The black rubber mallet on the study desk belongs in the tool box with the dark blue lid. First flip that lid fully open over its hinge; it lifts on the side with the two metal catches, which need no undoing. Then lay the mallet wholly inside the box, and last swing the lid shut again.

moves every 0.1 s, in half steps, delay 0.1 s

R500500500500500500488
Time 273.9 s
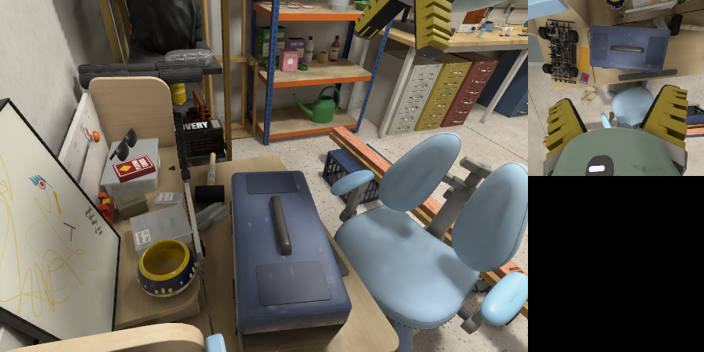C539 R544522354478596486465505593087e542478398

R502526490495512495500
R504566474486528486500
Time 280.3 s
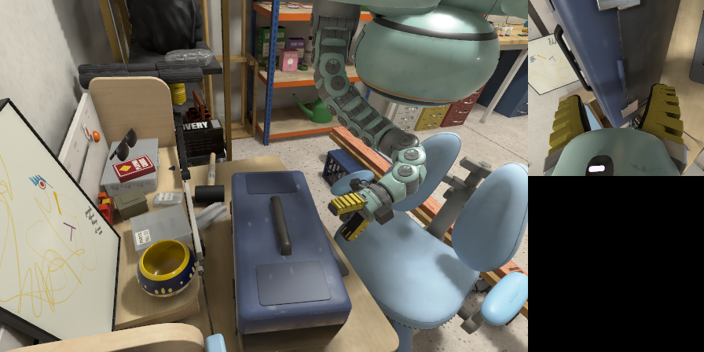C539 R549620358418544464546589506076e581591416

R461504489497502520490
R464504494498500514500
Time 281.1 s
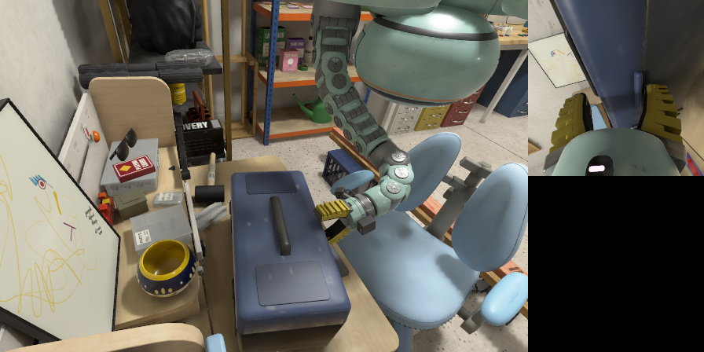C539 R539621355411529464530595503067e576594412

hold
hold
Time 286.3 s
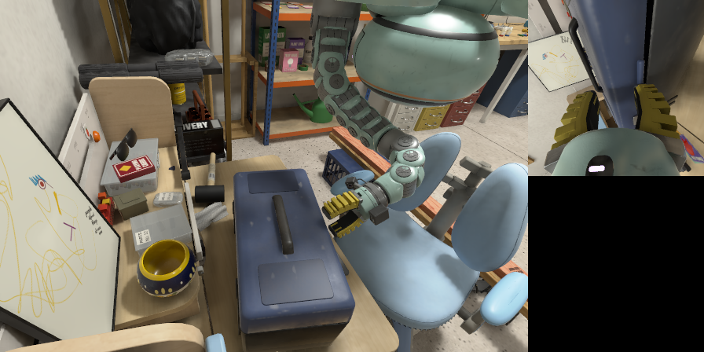C539 R545616355415539466540591505050e579589413

R486524502498500510500
R476508498499500508496
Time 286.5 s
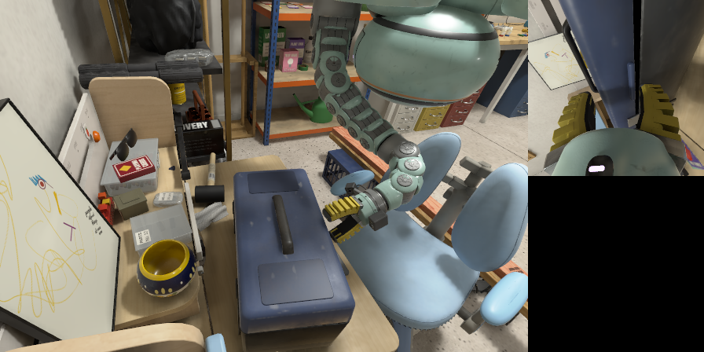C539 R544619356413535466536593504059e579590412

R480490497500500502500
R488476498501500496500
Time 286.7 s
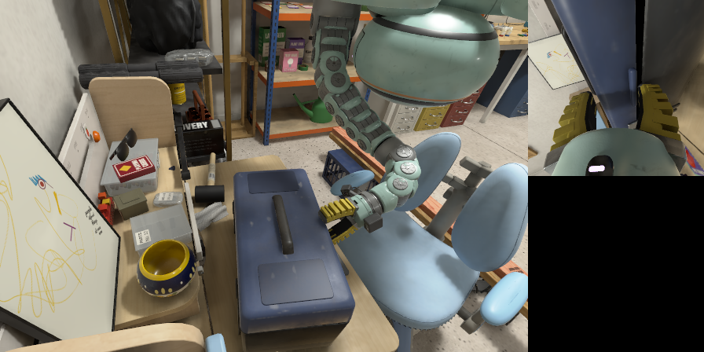C539 R542620355412533466534594504057e578591411

R484454497502502490500
R476436496502502486500
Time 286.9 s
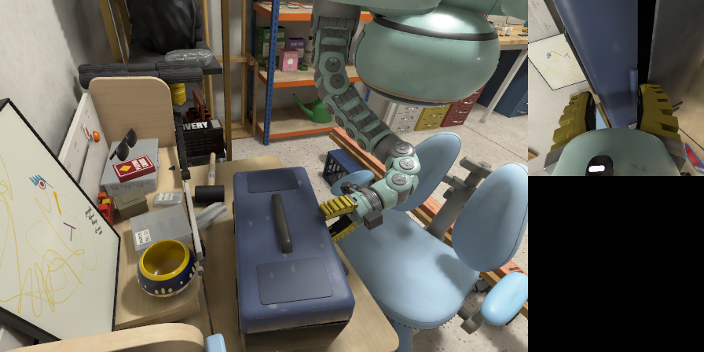C539 R541616355413536466537593504057e578591412

R464422496502502486500
R456418497504504488500
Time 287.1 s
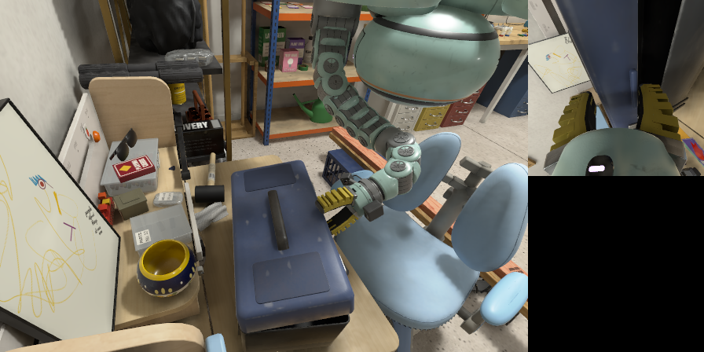C539 R539609355415542467542590505057e578588412

R448418495504506488500
R442420494504506490503
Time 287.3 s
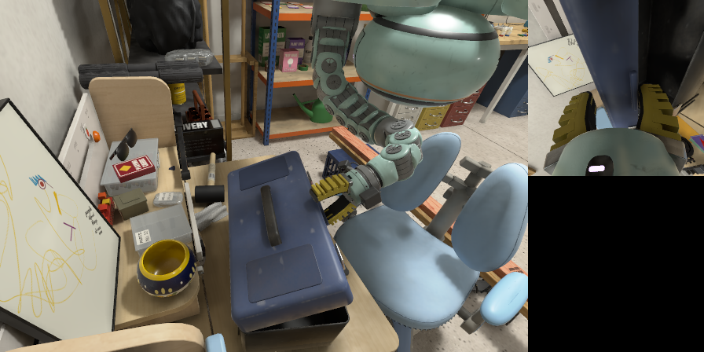C539 R535601355417546469547588506057e577584412

R432424497503504492500
R425434498503504492500
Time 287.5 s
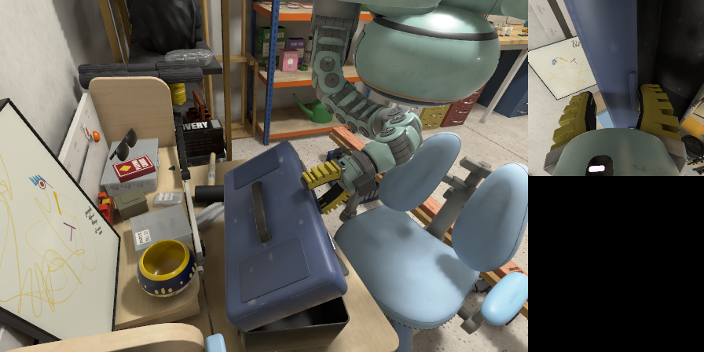C539 R528592354418550471550586505057e574579409

R419442501504506488500
R415452500504504487497
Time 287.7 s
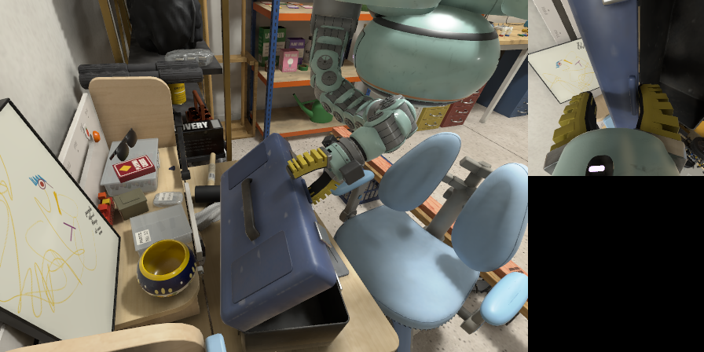C539 R520585354419553473553584506058e570574406

R409470499505504485500
R407486497505504483489
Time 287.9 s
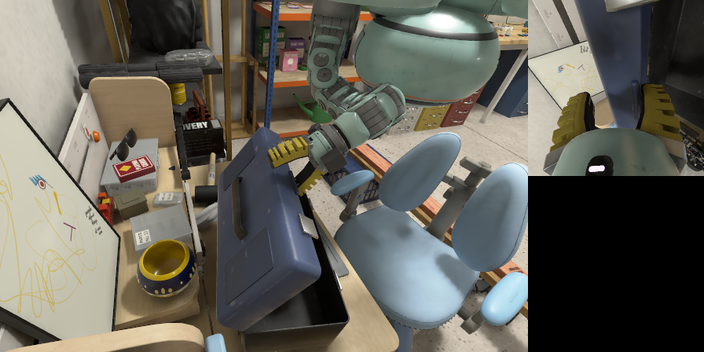C539 R511581354422558476558581506061e563569402

R405498496505502483500
R405510496505500481495
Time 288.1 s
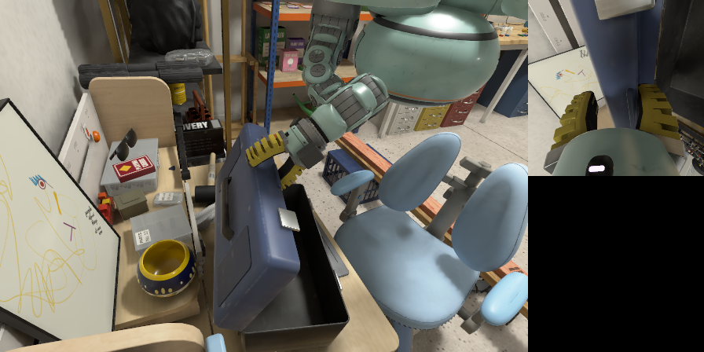C539 R501580353426563478564577507052e554565399

R407516497504500478500
R413520498502500478500
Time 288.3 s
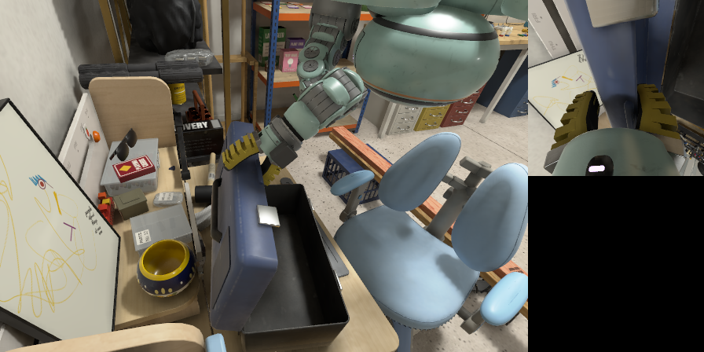C539 R490581353430569480569572508050e543562398

R419522499502500478497
R427526500502500478500
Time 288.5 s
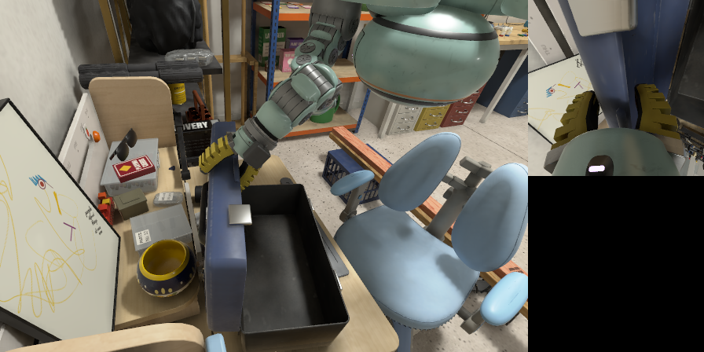C539 R480583352436574481574566508049e531559397

R433528499501500480500
R443526499501498482500
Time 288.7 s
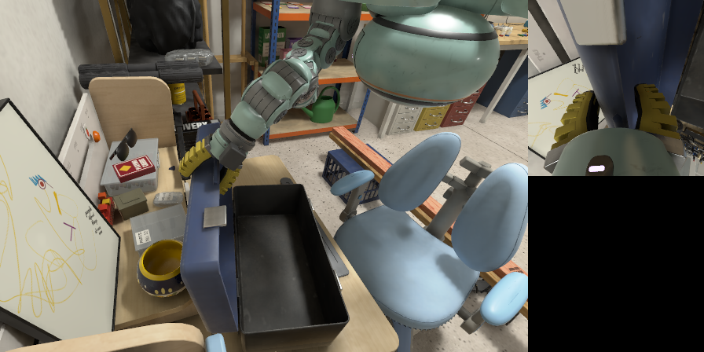C539 R472585352442579482579560509050e520556398

R467516501500498488500
hold
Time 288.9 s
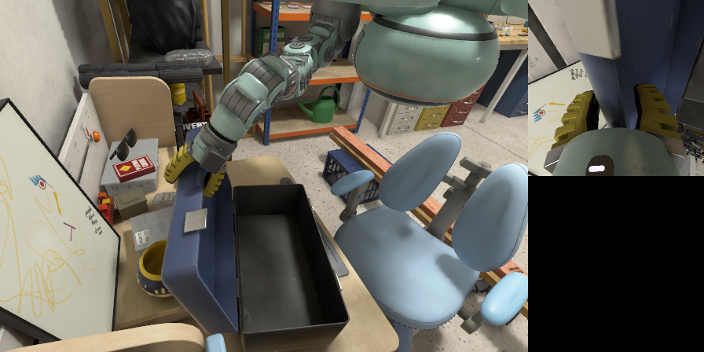C539 R466588352447583483583555510049e512552398

R505504497498500498500
hold
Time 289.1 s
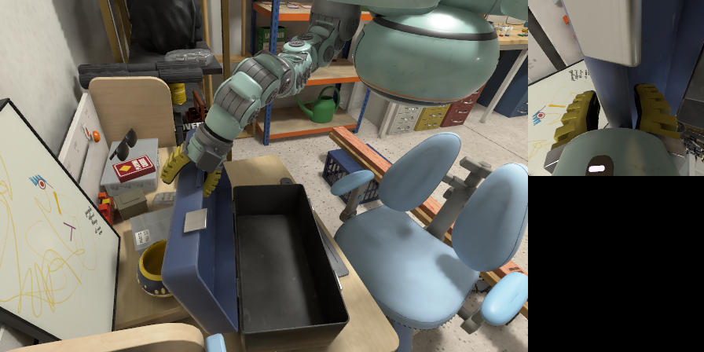C539 R466588352448583482583555510049e510551398

hold
R516468501
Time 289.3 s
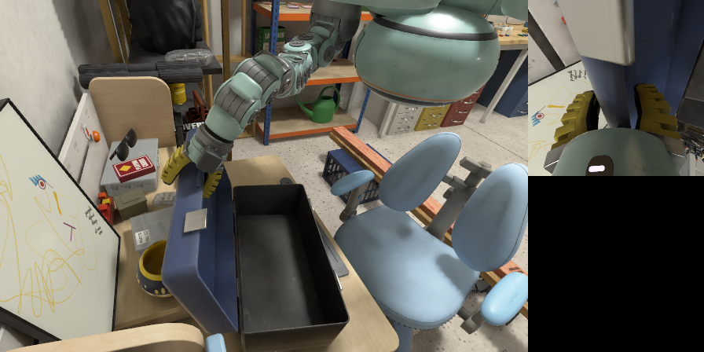C539 R466588352448583482584554509049e510551398

R534440502500498502500e527484494
R550432502499498508500
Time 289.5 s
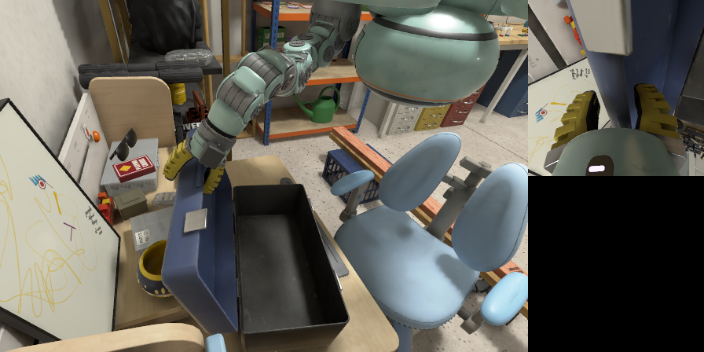C539 R468583352448583482583555509049e511550398

R564444505498500512500
R572458492492508511500
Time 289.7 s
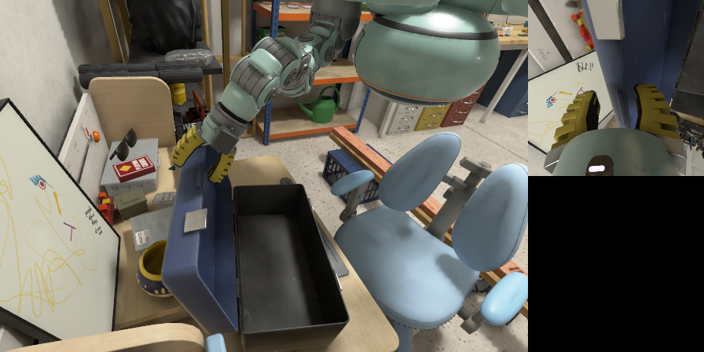C539 R474577353445581481581557510049e516549398

R567474475483518507508
R554492456472528497500
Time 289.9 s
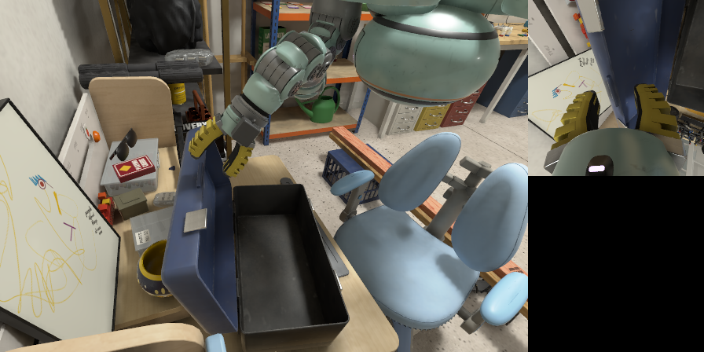C539 R482573351441578479580560504049e523549397

R541506446465536490509
R534512443460538487500
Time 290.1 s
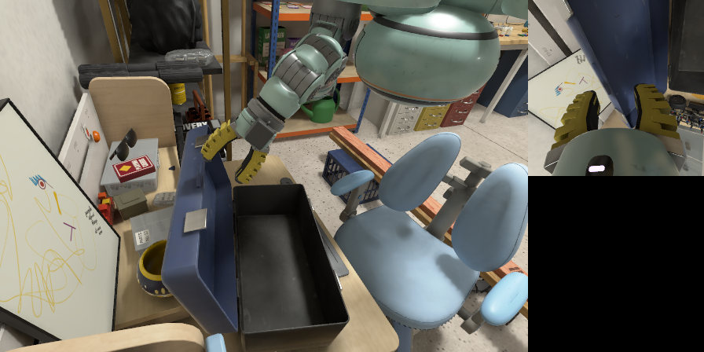C539 R487573346441577477580558488051e528549395

R533516447456534486500
R534520455456532486500
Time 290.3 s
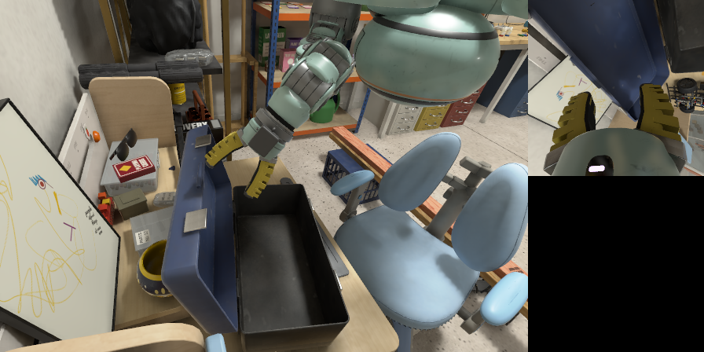C539 R490574340441576474580551468059e530548392

R533524463454530484500
R529526470452528484500
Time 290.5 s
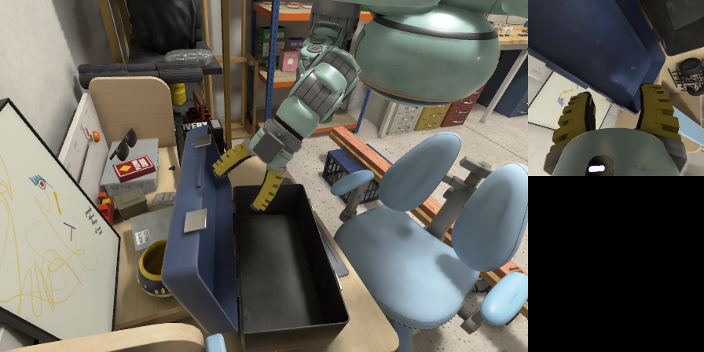C539 R494576336441575469577540451059e532549390

R526528480452528484500
R526532488452524486500
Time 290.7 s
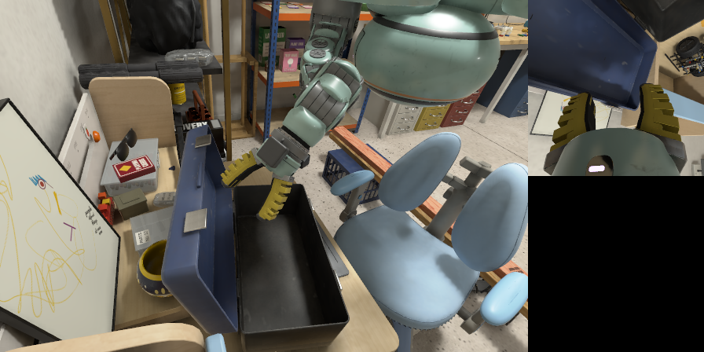C539 R497579333442572462573525437059e535554390

R525534496450520484500
R519538505448518481500
